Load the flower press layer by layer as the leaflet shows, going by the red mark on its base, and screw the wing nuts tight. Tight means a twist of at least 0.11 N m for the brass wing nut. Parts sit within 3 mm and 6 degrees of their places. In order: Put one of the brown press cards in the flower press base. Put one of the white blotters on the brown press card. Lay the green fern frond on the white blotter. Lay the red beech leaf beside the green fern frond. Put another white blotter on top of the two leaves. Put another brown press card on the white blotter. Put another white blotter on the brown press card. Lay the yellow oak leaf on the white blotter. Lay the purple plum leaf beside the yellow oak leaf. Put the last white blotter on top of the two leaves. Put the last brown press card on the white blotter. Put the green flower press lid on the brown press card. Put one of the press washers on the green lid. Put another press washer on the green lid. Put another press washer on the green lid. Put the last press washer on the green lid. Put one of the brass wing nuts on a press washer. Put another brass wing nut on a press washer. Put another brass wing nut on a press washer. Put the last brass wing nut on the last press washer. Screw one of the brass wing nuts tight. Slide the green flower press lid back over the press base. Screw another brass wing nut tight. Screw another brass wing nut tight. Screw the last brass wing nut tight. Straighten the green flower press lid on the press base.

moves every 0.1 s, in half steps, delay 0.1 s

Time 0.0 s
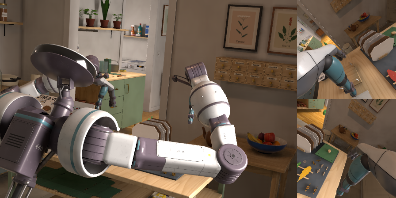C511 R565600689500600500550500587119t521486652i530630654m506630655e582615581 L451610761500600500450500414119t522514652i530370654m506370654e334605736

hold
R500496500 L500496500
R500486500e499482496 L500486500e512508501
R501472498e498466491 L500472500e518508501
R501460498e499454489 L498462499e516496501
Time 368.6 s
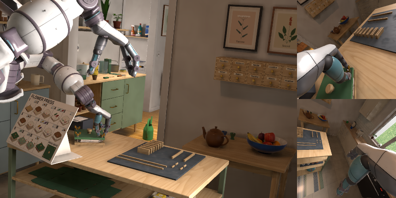C511 R473539575500600500595500533119t521486652i530630654m506630655e379544498 L446653781500600499420500440005t522462653i524428656m508446593e342558835

Lt500496500i500500499
Lt500496500i500500499
Lt500496500
Lt500496500
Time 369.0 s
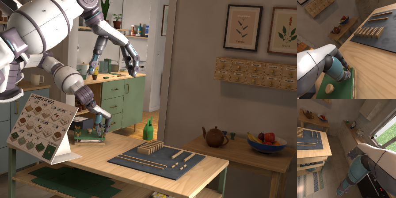C511 R473539575500600500595500533119t521486652i530630654m506630655e379544498 L446653781500600499420499440001t522458653i524427655m508446593e342558835

Lt500496500
Lt500496500
Lt500499499i501503499
Lt500496498i501507498m500500497
Lt501492497i502510497m500501496
Lt500492498
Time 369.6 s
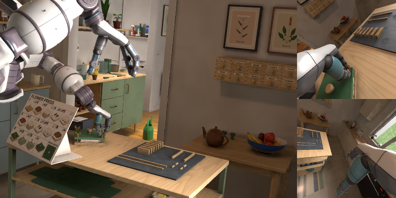C511 R473539575500600500595500533119t521486652i530630654m506630655e379544498 L446653781500600499420499440000t522455652i524429654m508446590e342558835

Lm500500496
Lt499498500i500503499m500500496
Lt500499500m500500496
Lm500500496
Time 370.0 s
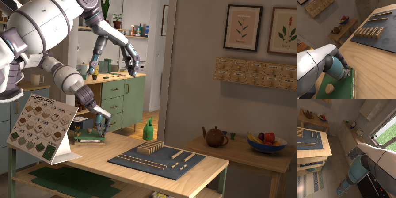C511 R473539575500600500595500533119t521486652i530630654m506630655e379544498 L446653781500600499420500440000t522453652i525431654m508446586e342558835

hold
L499502502500502500500t500498499m500499497
L499502502500514500500m500499499
L499504502500528500500m500499500
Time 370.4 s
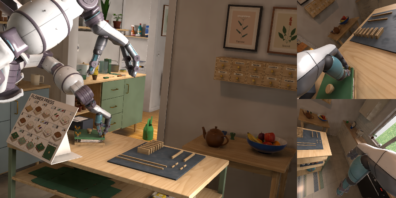C511 R473539575500600500595500533119t521486652i530630654m506630655e379544498 L446653781500600500418499443000t522453652i525431654m508445582e341558836

L499504502500536500500m500500501
L499504502500536500500
L499506502500536500500
L499506502498536499500e470492502
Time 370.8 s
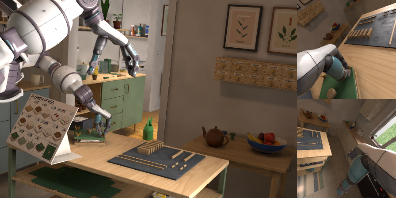C511 R472539575501600500595500533119t521486652i530630654m506630655e378544498 L446653781500600500406500467000t523453652i524430654m508445583e334558836

L499506502498536499500
L499506502500536500500
L499508502500536500500i501505499m500500501
L499508502498536501500t498496499i501506498m501500500
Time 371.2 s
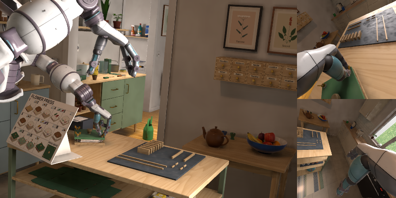C511 R472539575500600500595500533119t521486652i530630654m506630655e378544498 L446653781500600500400500493000t524454652i524429654m508445583e329556836

L498508501498538501500t497495499i501508498m500500498
L500508500499538502500t497494498m500499497
L498508499499536502500
L498508501500536500500i502509497m500499497e500500500
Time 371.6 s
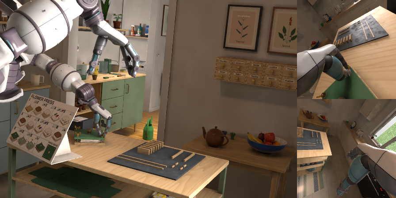C511 R472539575500600500595500533119t521486652i530630654m506630655e378544498 L447653781500600500402500519000t524454652i524428655m509444581e328554836

L498508499498536499500e504500499
L498508499498538501500e506502500
L498508499499538502500e511506499
L498508499499538502500
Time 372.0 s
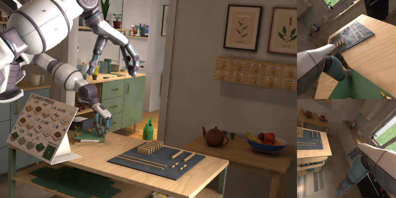C511 R472539575501600500595500533119t521486652i530630654m506630655e379544498 L447653781500600500411500545000t526454652i524427655m509444579e329555836

L499508498499538502500t494494498i502511497
L499508498499538502500
L499508498499538502500t491494498
L499508498499536502500t494493498
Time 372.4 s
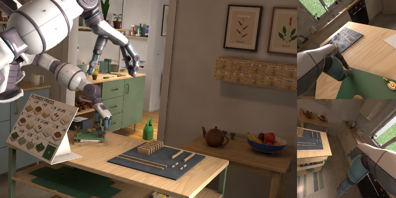C511 R472539575501600500595500533119t521486652i530630654m506630655e379544498 L447653781501600500425500567000t530455653i524427655m509444579e332555836

L496508499499524502500
L498508499
hold
hold
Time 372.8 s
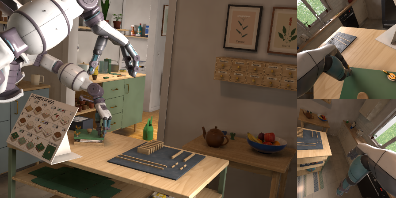C511 R472539575501600500595500533119t521486652i530630654m506630655e379544498 L447653781500600500432500573000t531455653i524427655m509444579e334556836

hold
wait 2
L498508499500490500500t493495498i501509497m500500501
L498506501500476500500t491503500i500500499m500499504
L498504501500470500500t490512501i499490500m500503508
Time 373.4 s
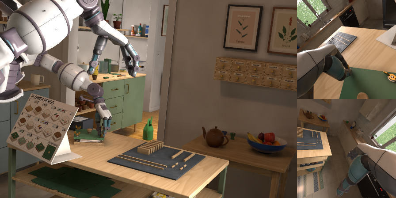C511 R473539575500600500595500533119t521486652i530630654m506630655e379544498 L447653781500600499427501568000t531455652i524427655m509444579e332556836

L498502501500468500500t491515501i498487500m500504510e487490500
L499494502500470500500t492515501i498487500m500501509
L502484499501476498500t496510500i499493500m500499506
L501472498501486498500t499503500i500498500m500499503
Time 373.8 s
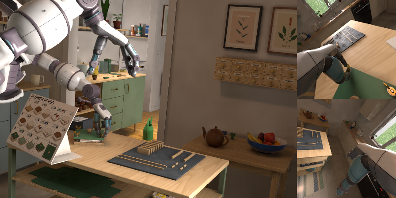C511 R473539575501600500595500533119t521486652i530630654m506630655e379544498 L447652781500600499412500548021t521471654i522413655m509446591e329554836

L498462499i500501500m500500502
L499472502t501498500
L500492500
L500502500499500502500
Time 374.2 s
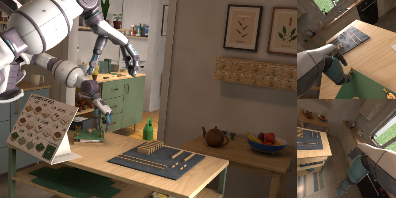C511 R472539575501600500595499533119t521486652i530630654m506630655e379544498 L446646781501600499412501547021t521471653i522413655m509446593e326553836

hold
hold
L494492527500484500500
L486484554500468500500
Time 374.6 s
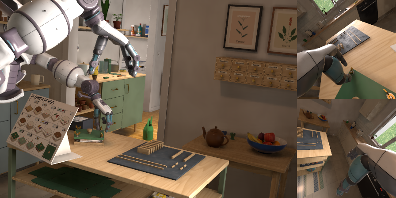C511 R473539575500600500595500533119t521486652i530630654m506630655e379544498 L446646783500600499409500542020t521470653i522414655m509446593e325554836

L482480568500462500500
L482482568500464500500
L485482566500464500500
L485484564502462501500
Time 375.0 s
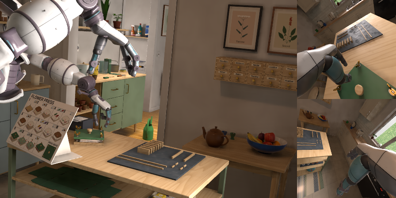C511 R472539575501600500595499533119t521486652i530630654m506630655e379544498 L442642796500600498402500519020t521470653i522414655m509446593e312555835

L485488564502462501500
L484500562500466500500
L489520545500472500500
L493536523502480501500
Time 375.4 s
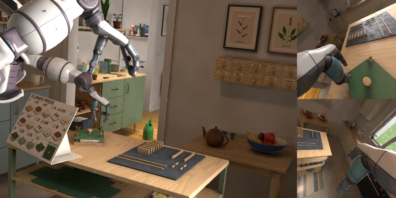C511 R472539575501600500595500533119t521486652i530630654m506630655e379544498 L439642810500600498400500490020t521470653i522414655m509446593e306556834

L498528508
Le504494501
hold
hold
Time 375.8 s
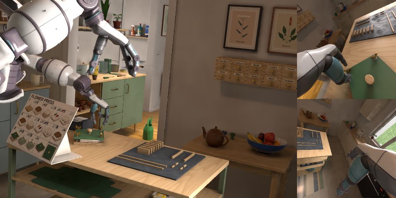C511 R473539575501600500595500533119t521486652i530630654m506630655e379544498 L439645811500600499401500486020t521470653i522414655m509446593e307556834

hold
hold
hold
hold
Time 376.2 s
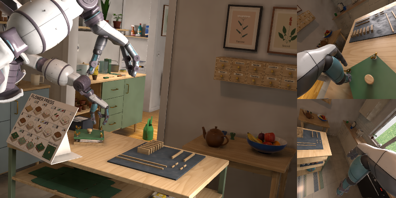C511 R473539575500600500595500533119t521486652i530630654m506630655e379544498 L439646811500600499401500487020t521470653i522414655m509446593e307556834

hold
L502510501500498500500
L504520501
L504524501
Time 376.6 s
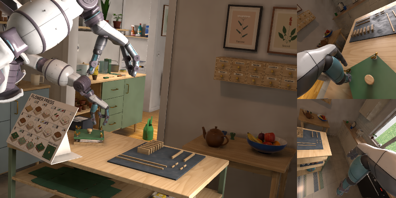C511 R472539575501600500595500533119t521486652i530630654m506630655e379544498 L439648811500600499401499486020t521470653i522414655m509446593e308556835

L502522499
L496514493
L489504488
L481500486
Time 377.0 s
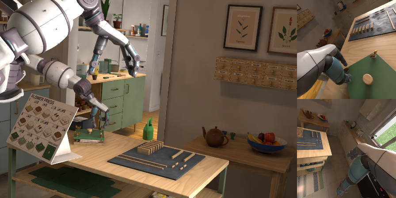C511 R473539575500600500595500533119t521486652i530630654m506630655e379544498 L438651809500600499401499486020t521470653i522414655m509446593e308557835

L479500487
L477500493
L477502500
L480502503
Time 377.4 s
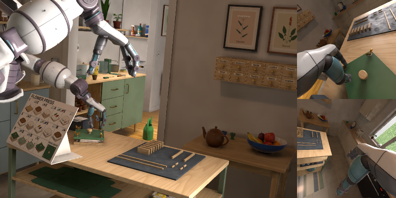C511 R473539575500600500595500533119t521486652i530630654m506630655e378544498 L433651808500600499401500486021t521470653i522412655m509446593e303557834

L484500506i500503499
L485500508
L489500509
L493500508
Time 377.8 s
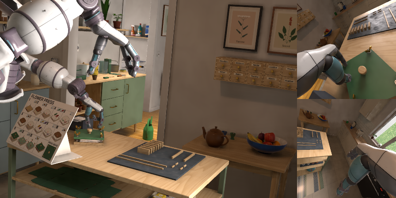C511 R473539575500600500595500533119t521486652i530630654m506630655e379544498 L431651809500600499401500486020t521470653i522414654m509446593e300558833

L495500509i500501500
L495502511
L495502511
L496500513
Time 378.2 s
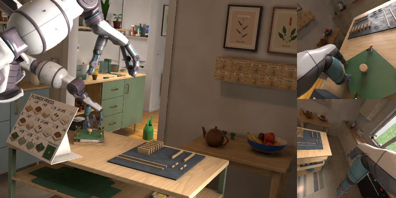C511 R473539575500600500595500533119t521486652i530630654m506630655e379544498 L430651811500600499401500486019t521470653i523415654m509446593e298558832

L499500516
L503500518i499499500
L508500517
L512500516
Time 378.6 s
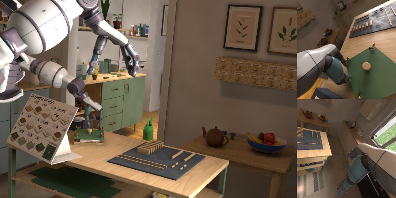C511 R472539575501600500595500533119t521486652i530630654m506630655e379544498 L430651814500600499401500486019t521470653i523416654m509446593e298558832

L516500515i499498501
L521500513i499497501
L524500509
L524502503
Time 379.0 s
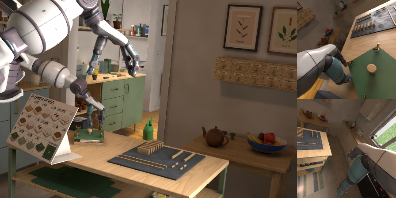C511 R472539575501600500595500533119t521486652i530630654m506630655e379544498 L435651817500600499401499486019t521470653i522415655m509446593e302558833

L521500498i499497500
L518500495
L514500494i499497500
L510502493
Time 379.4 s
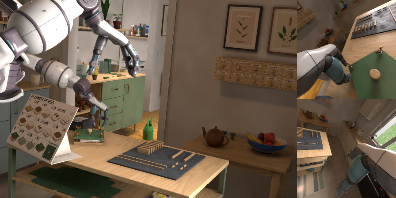C511 R473539575500600500595500533119t521486652i530630654m506630655e379544498 L438651816500600499401499486020t521470653i522413655m509446593e306557834

L507502492
L505500489
L505500489
L505500489
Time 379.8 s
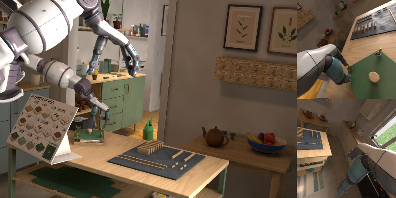C511 R473539575500600500595500533119t521486652i530630654m506630655e379544498 L439651815500600499401500486021t521470653i522412655m509446593e308557835

L503500488i500501500
L500500485i500501499
L498500485i500502499
L494500484i500502499
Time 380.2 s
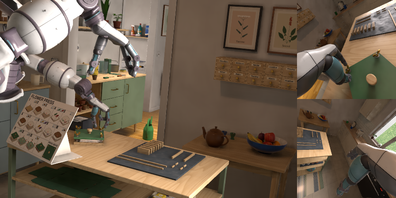C511 R473539575500600500595500533119t521486652i530630654m506630655e379544498 L440651812500600499401499486021t521470653i522412655m509446593e309557835

L491500483
L486500485i500502500
L483500487
L481500488i500503500
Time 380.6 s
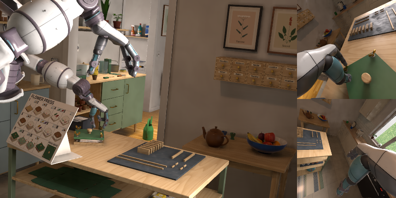C511 R473539575500600500595500533119t521486652i530630654m506630655e379544498 L437651809500600499401500486021t521470653i522412655m509446593e307557834

L477500493
L477500500
L480500503i500504500
L484500506
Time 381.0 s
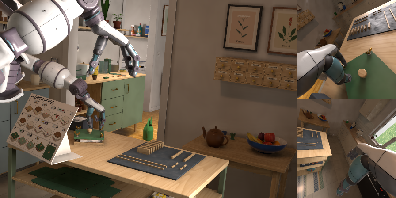C511 R473539575500600500595500533119t521486652i530630654m506630655e379544498 L432651808500600499401500486020t521470653i522414655m509446593e302558833

L487502509
L489502509
L493500508
L495500509
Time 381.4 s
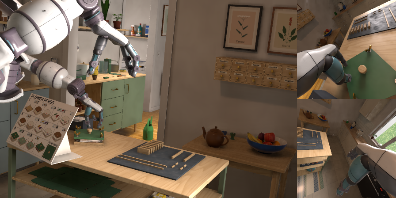C511 R473539575500600500595500533119t521486652i530630654m506630655e379544498 L430651809500600499401500486019t521470653i523415655m509446593e299558833

L495500511
Li500500499
hold
hold
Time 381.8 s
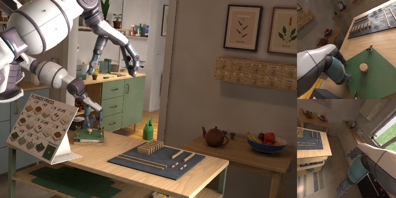C511 R473539575501600500595500533119t521486652i530630654m506630655e379544498 L430651811500600499401500486019t521470653i523416654m509446593e298558832

Li499498500
hold
L500500506
L499500512i499497501
L500500515
L504500516
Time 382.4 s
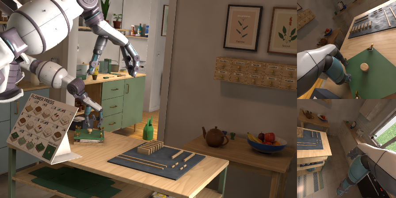C511 R473539575500600500595500533119t521486652i530630654m506630655e379544498 L430651812500600499401500486020t521470653i522414655m509446593e298558832

L508500517
L511500518
L516502515
L521502513
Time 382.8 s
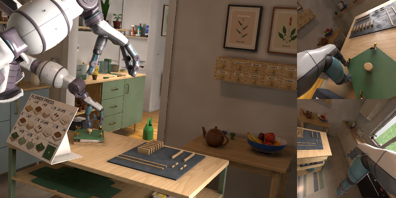C511 R472539575501600500595500533119t521486652i530630654m506630655e379544498 L431651816500600499401500486020t521470653i522414655m509446593e300558833

L525500507i499497500
L524500503
L521500498
L518500495e524494505
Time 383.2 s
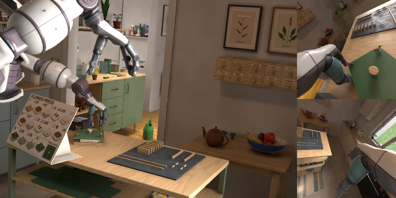C511 R473539575500600500595500533119t521486652i530630654m506630655e379544498 L436651817500600499401499486020t521470653i522413655m509446593e305558834

L514500494e520490504
L510500493
L507500492
L505502489
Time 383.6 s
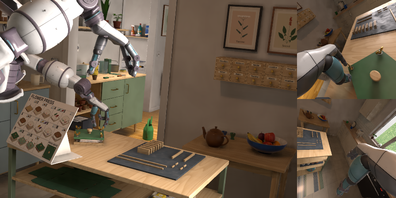C511 R473539575500600500595500533119t521486652i530630654m506630655e379544498 L439651816500600499401500486021t521470653i522412655m509446593e308556835

L505500489i500501500
L503500488
L501500488
L500500485i500502500
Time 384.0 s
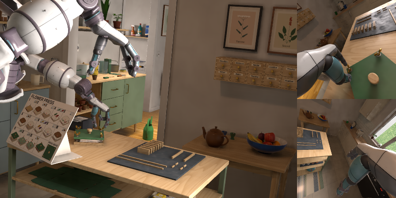C511 R473539575500600500595500533119t521486652i530630654m506630655e379544498 L440651813500600499401499485021t521470653i522412655m509446593e309556835

L498500485
L496500484
L491500483i500502500
L486500483
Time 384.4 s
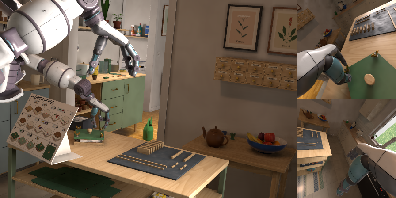C511 R473539575500600500595500533119t521486652i530630654m506630655e379544498 L439651810500600499401500486021t521470653i522412655m509446593e309557835

L481500486
L478500489
L476502495i500503500
L477502500i500504499
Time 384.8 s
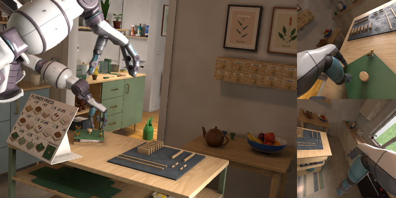C511 R473539575500600500595500533119t521486652i530630654m506630655e378544498 L435651808500600499401500486021t521470653i522412655m509446593e305557834

L480500505
L486500506
L490500507
L491500510i500502500
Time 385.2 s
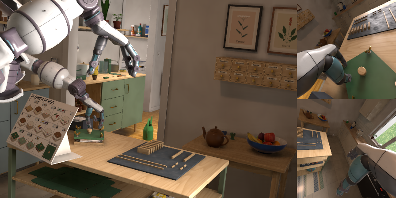C511 R472539575500600500595500533119t521486652i530630654m506630655e378544498 L432651808500600499401500486019t521470653i522415655m509446593e301558833

L491500510i500501500
L493500510
L495500511
L497500512
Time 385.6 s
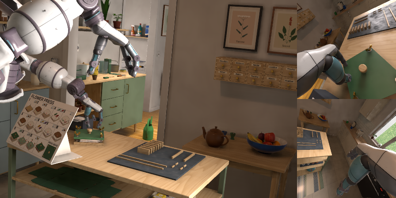C511 R473539575500600500595500533119t521486652i530630654m506630655e378544498 L430651811500600499401500486019t521470653i523415655m509446593e299558833

L500502515i500499500
L502502515
L504500516
L508500517i499498500
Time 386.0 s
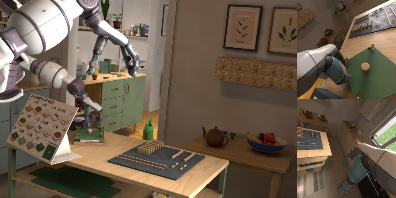C511 R473539575500600500595500533119t521486652i530630654m506630655e379544498 L430651813500600499401500486019t521470653i523416655m509446593e298558832

L512500516
L516500515i499497500
L521500513i499497500
L525500507
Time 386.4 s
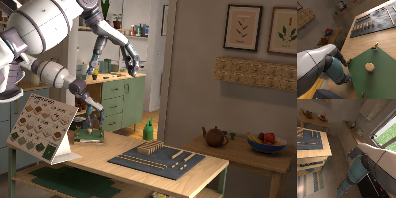C511 R472539575501600500595500533119t521486652i530630654m506630655e379544498 L432651817500600499401500486019t521470653i523416654m509446593e301558833

L524502503i499496501
L521502498i499496501
L516500494i499496501
L512500493
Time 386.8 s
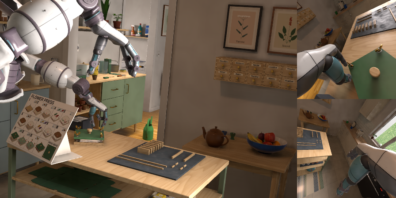C511 R473539575500600500595500533119t521486652i530630654m506630655e379544498 L438651817500600499401499486020t521470653i522413655m509446593e306557834

L509500492
L507500490
L507500490
L505500491i499500500
